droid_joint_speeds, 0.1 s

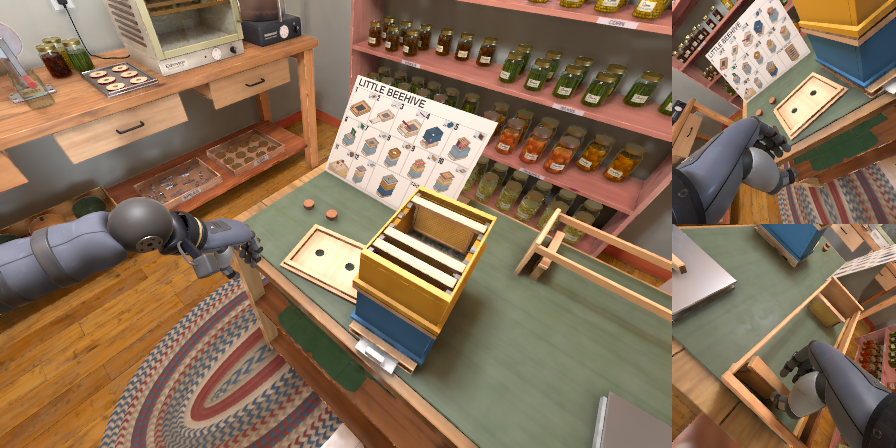R joints 52 84 -73 31 129 -86 -110, 290 -750 900, -17 -15 -98, 59 78 -22, 13, tips 15 27 124, 15 67 125, 7 43 74, -10 40 66, -21 39 60. L joints 69 53 -79 116 64 -55 21, 501 128 934, 0 0 -100, -71 71 0, 24, tips 15 -27 124, 21 -66 125, 4 -66 125, -12 -67 122, -28 -68 109. Torso joints 709. Base. Camera 130 -10 1421, 69 -8 -72, -12 -99 0

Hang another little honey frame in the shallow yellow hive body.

[0.01, -0.03, 0.00, -0.05, -0.02, -0.02, -0.01, 0.86, 0.000, 0.000, 0.000, 0.000, 0.000, 0.000, 0.000, 0.000, 0.000, 0.000, 0.000, 0.000, 0.000, 0.000, 0.000, 0.00, -0.01, 0.00, -0.01, 0.00, 0.00, 0.00, 0.76, 0.000, 0.000, 0.000, 0.000, 0.000, 0.000, 0.000, 0.000, 0.000, 0.000, 0.000, 0.000, 0.000, 0.000, 0.000, 0.000, 0.000, 0.000, 0.00]
